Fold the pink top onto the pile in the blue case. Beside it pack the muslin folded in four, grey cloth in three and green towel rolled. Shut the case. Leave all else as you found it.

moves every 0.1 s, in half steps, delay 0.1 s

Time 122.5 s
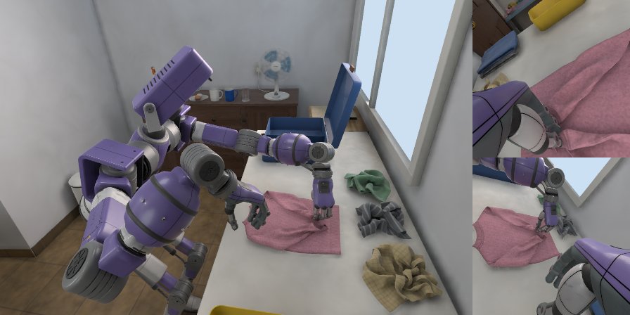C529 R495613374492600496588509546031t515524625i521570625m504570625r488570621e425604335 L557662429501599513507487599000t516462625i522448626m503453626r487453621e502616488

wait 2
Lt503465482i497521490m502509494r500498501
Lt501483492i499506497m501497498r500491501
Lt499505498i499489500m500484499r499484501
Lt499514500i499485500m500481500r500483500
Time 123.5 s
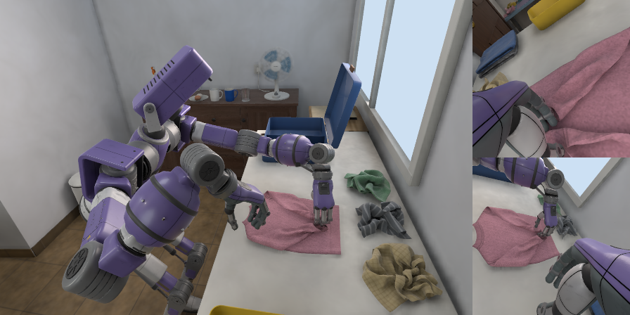C529 R495613374492600496588509546031t515524625i521570625m504570625r488570621e425604335 L557662429501599513507487599030t515476624i521431625m504431625r488432621e502616487

Lt500499500m500501500
hold
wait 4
L499476496
L498452493
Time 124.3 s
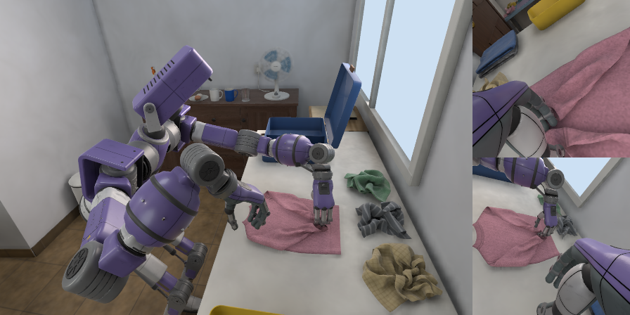C529 R495613374492600496588509546031t515524625i521570625m504570625r488570621e425604335 L557661429501599513507487599028t515475624i521431625m504432625r488431621e502616487

L500434494501496498500
L500434500498488499500
L507442511496478499500
L511456520494472500500
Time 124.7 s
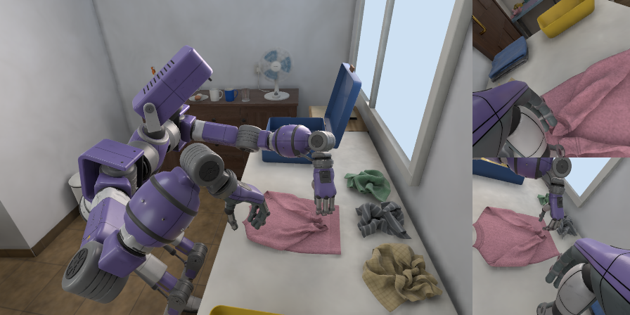C529 R495613374492600496588509546031t515524625i521570625m504570625r488570621e425604335 L558648429501599512499488599028t515475624i521431625m504432625r488431621e503612490

L518464531492470500500
L523468541492470500500e505504552
L528474551492468498500e506502556
L534478559492468498500
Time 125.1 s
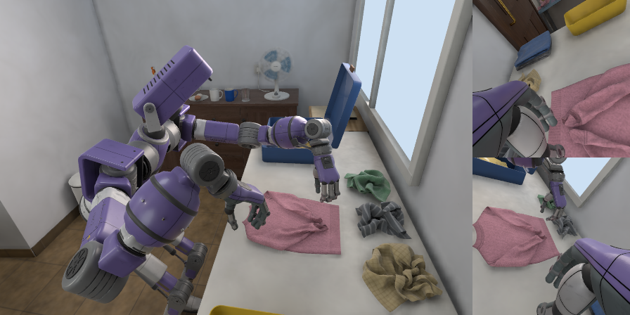C529 R495613374492600496588509546031t515524625i521570625m504570625r488570621e424604335 L562641437500600506477494597028t515475624i521431625m504432625r488431621e505613501

L537484568492470500500
L542488574492470500500
L535494563494476498500
L527498548496484499500
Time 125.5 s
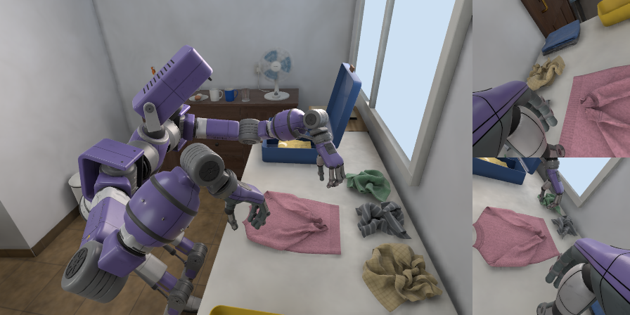C529 R495613374492600496588509546031t515524625i521570625m504570625r488570621e424604335 L570638451500600501457499591028t515475624i521431625m504432625r488431621e504614511

L514498528498492499500
L505500510
hold
hold
R500502500
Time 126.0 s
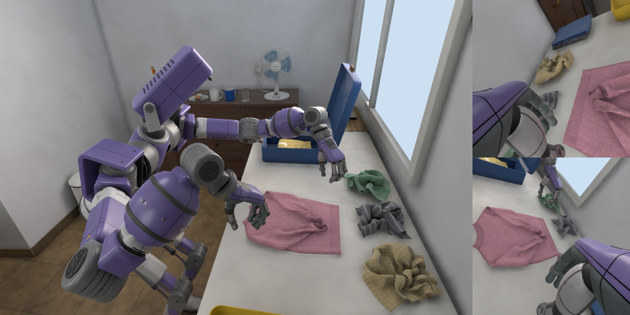C529 R495613374492600496588509546031t515524625i521570625m504570625r488570621e424604335 L572638454500600500454500589028t515475624i521431625m504432625r488431621e504614513

R500512500e506520502 L500512500e500518494
R500528500e516548503 L500530500e500544485
R502544501e519566506 L501548498e501564484
R503550499e517568505 L501550498e501566484
